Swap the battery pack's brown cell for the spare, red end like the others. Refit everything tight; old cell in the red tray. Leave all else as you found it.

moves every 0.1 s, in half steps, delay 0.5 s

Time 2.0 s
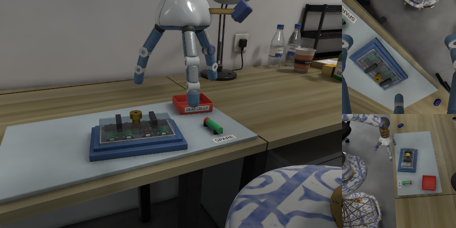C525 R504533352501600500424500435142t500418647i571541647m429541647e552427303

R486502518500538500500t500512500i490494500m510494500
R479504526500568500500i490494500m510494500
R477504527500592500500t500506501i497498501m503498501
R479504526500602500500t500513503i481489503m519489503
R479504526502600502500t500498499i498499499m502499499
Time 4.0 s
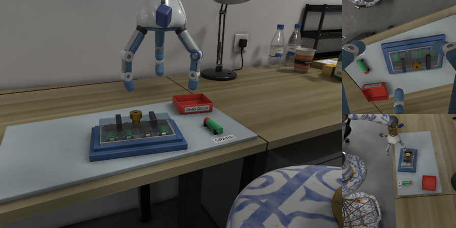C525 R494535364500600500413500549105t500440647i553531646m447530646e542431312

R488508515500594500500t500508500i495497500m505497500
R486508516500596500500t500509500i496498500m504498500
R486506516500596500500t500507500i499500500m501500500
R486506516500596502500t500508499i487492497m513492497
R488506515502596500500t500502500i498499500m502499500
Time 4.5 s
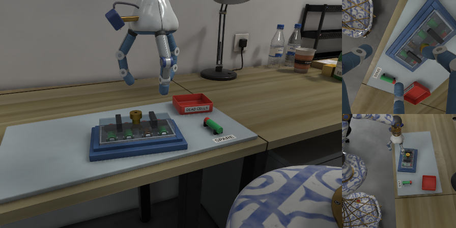C525 R491537368500600500477500597078t500449647i539522647m461522647e536433314

R486506514502596500500t500503500i497498500m503498500
R486506516500596500500t500502500i504502501m496502501
R486506516500596502500
R486508516500596502500
R488506515500594500500
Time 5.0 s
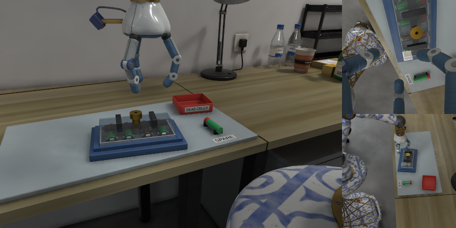C525 R487539372500600500561500579056t500460646i529517645m471517645e529436316

R488506517500596500500
R486508516502596500500
R486506514502588500500
R486506514500568500500
R488506515500544500500
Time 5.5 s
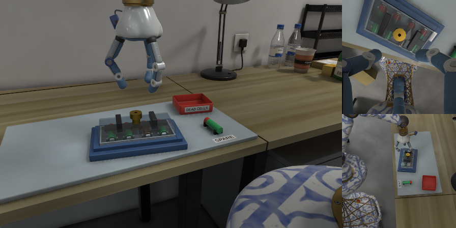C525 R484541376500600499600500504060t500462646i533519646m467519646e522440316

R493504509500522500500
hold
hold
hold
R498522502t500502500i498499500m502499500
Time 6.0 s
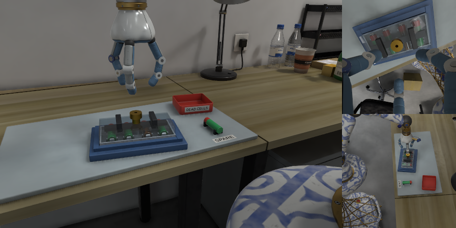C525 R480543381501600500579499439060t500462646i533519646m467519646e514445316

R496544502t500508500i493496500m507496500
R498564504t500503500i499500500m501500500
R500568502t500509498i488493497m512493497
R500558500t500501500i499499500m501499500
R500540500t500504501i497498501m503498501
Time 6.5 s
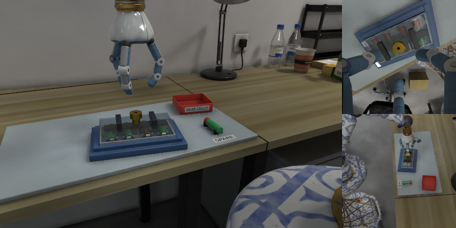C525 R480545381500600500577499437059t500462646i533519646m467518646e513446316

R500518500t500502501i499499501m501500501
Rt500504501
Rt500512496i485491494m516491494
Rt500501500i499500500m501499500
R500500500t500501500i500500501m500500501
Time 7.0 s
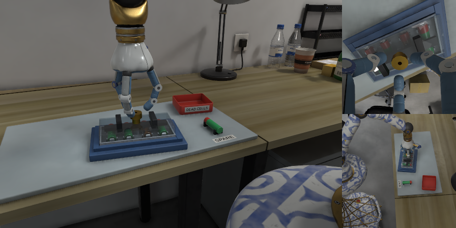C525 R479560381501600500577499437044t500469646i526515646m474514646e508452320

R500500502t500503502i504503502m496503502
R500500504t500510501
Rt500504500i499500500m501500500
Rt500502498i491495498m508495498
Rt500506495i484491494m515491494
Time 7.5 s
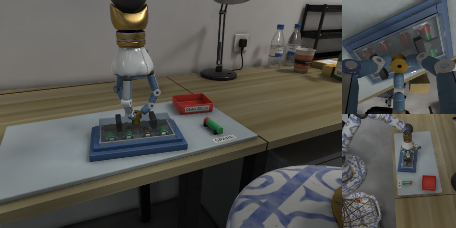C525 R479560381500600500577499437032t500475646i521512646m479512646e508452321

Rt500513493i479488490m521488490
Rt500508497i488493495m514492494
Ri488494495
Rt500508497i486493494m515492493
R500500500502490500500t500509496i486493493m516491492
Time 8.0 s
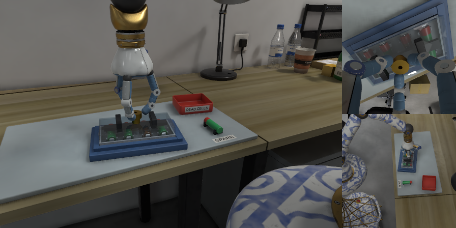C525 R479561382501600500577499437025t500481645i518510646m481511646e508452321

R500500498502474500500t500510495i485492492m517491491
R500500498500452500500t500511495i483491491m519490491
R502500498498430500500m519490490
R502500498500410500500
R502500498500396500500t500512494m519491490
R502500500500392498500
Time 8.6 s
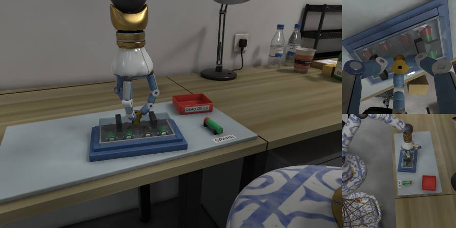C525 R479561382500600501583500444023t500482645i517510646m481510646e509451321

R502500500500392498500
R502500500500390500500
R502500500500390500500
R502500502500392500500
R502500502500390498500
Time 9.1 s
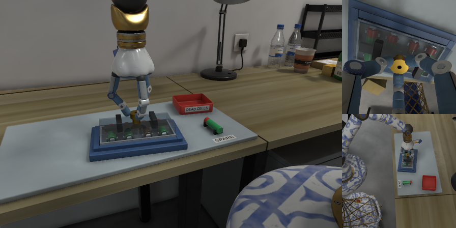C525 R479561381500600500598500522023t500482645i517509645m481509646e514449325

R502500502500390498500
R502500502500392498500
R502502502498392500500
R502502502498392500500
R502502502500392500500
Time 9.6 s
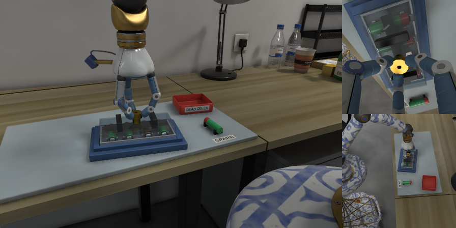C525 R479560381500600500534500594023t500481645i517509645m481509646e520448330

R502502502500390498500
R502502502500390498500i484491491m519492491
R502502502500392498500
R502502502500392500500
R500502502498392500500
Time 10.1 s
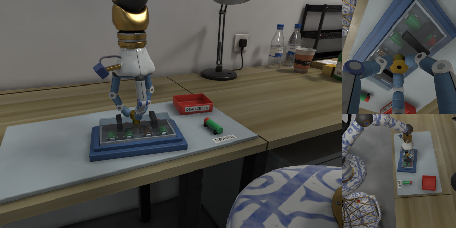C525 R479560381500600500439500579023t500481645i517509645m482509646e526448336

R500504502498392498500
R500504502500390498500
R502504500500390500500
R502504500498392500500
R502504500498392498500
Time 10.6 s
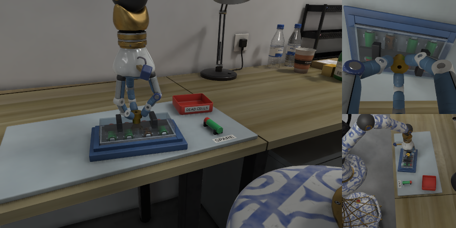C525 R479560381500600500400500492023t500482645i518508646m482510646e532449341

R500504500500390498500
R502504500500392500500
R502504498498392500500
R502506498498390498500
R502506498500398498500
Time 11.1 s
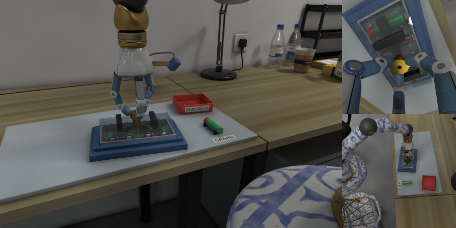C525 R479560381500600500453500412023t500482645i517509645m482510646e537452347

R502506498500436500500
R504506498498476500500
hold
hold
R500500500500500500500
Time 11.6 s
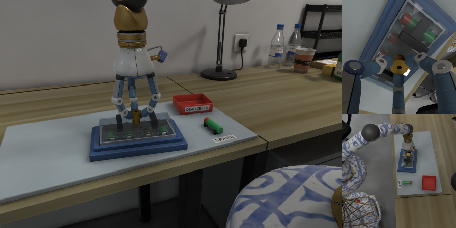C525 R479560381500600501548501412023t500482645i517509645m482509646e543455353

hold
hold
hold
R502504500500502498500t500510496i486492493m516492492
R504506498500508498500t500504498i494497497m507497497
R504506498500520498500t500499500i500501500m500500501
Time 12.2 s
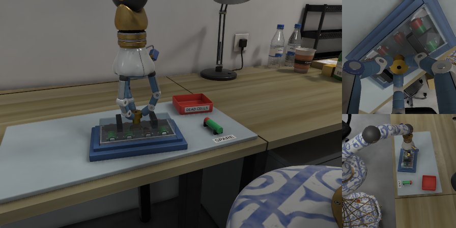C525 R479559381499600500558501418023t500481645i517509645m482509646e544456354

R504504498500538500500t500499500i501501500m499501500
R502504500500566500500t500499500i502501500m499501500
R502504500500592500500t500498500i502502500m499502500
R500502500500604500500t500497500i503502500m498502500
R500500500500608500500
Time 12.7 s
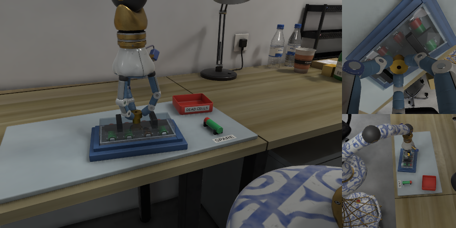C525 R479560381500600500552500415025t500480646i517508645m481509646e543455353

R500498500500608500500t500499500
R500498500502606500500t500499500i501501501m499501500
R500498500502606500500t500498501i501502501
R500500500500606502500i502502501
R498498500500606502500t500498501
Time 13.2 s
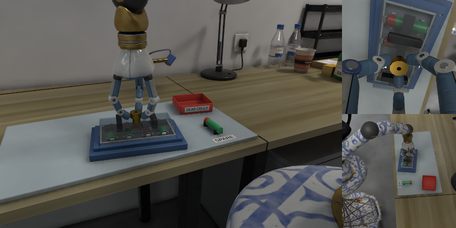C525 R479560381500600500476500403032t500477646i520511645m478512646e538452349

R500498500500606500500
R498498500500606500500
R500500500500606502500
R500500500500606502500
R500498500500606500500
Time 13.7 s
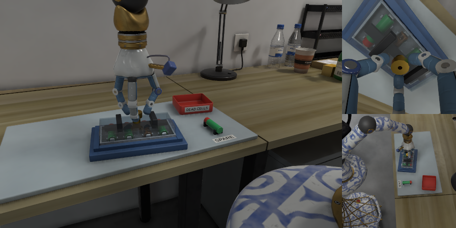C525 R479560381500600500406500466035t500475647i522513646m477513647e533449343

R500498500500604500500
R500500500500604500500
R500500498500606500500
R500498498500606500500
R500498500502606500500
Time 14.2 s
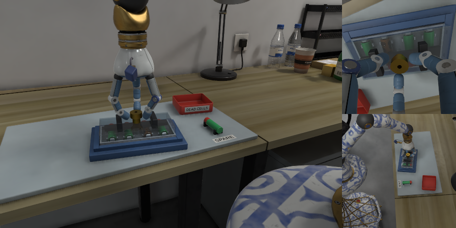C525 R479560381500600500419500559036t500474647i523513646m477513647e527448337

R500500500502606500500
R498500500500606502500
R500500500500606502500
R500500500500606500500
R500500500500606500500
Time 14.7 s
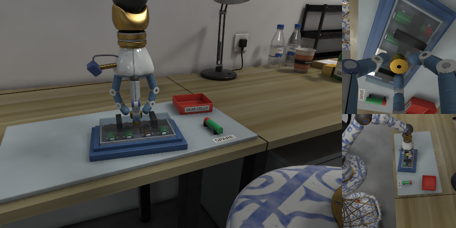C525 R480560381500600500503500600036t500474647i523513646m477513647e521448331

R498498500500606502500
R500498500500606502500
R500498498500606500500
R500500498500604500500
R498500500500606500500
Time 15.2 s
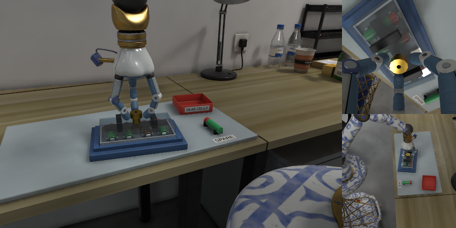C525 R479560381500600500584500554036t500474647i523513646m477513647e515449326

R500500500500598500500
R500500500500562500500
R500498500500524500500
hold
R500500500
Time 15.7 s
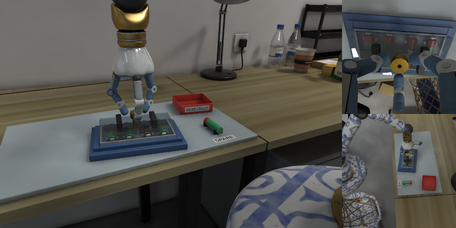C525 R479560381500600500592500461036t500474647i523513646m477513647e509451321

Rt500503500i498499500m502499500
R500500500t500509500i493496500m507496500
R500500500500494500500t500512500i490495500m510494500
R500500500500480500500t500506500i491495500m509495500
R500500500500464500500t500502499i499499499m501500499
R500500500500436500500t500505497i494495496m506497496
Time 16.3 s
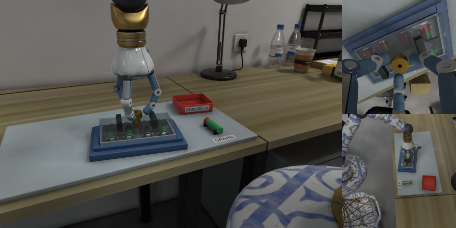C525 R479560381500600500577500436036t500474647i523513646m477513647e507452319

R500502500500408500500t500510495i489493493m512495493
R502500500500396500500t500512494i486490492m515492492
R502500500500394500500i487491493
R502500500502394498500m514493493
R502498500502394498500t500511495
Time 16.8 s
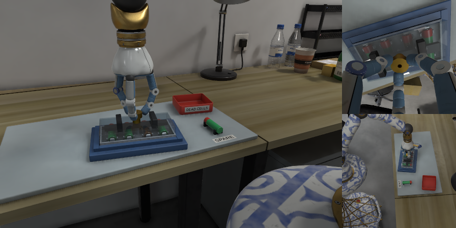C525 R479560381500600500592500460025t500481647i519511647m482510647e509451321

R500500502500394500500
R502500502498394500500
R502500502500394500500
R500500502500394498500
R500500502500394498500
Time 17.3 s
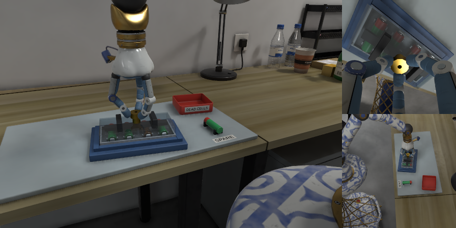C525 R479560381500600501585499553023t500482646i518511646m483509646e515449325

R500500502500396500500
R502500502500394500500
R500500502500394500500
R500500502500394498500
R500502502500394498500
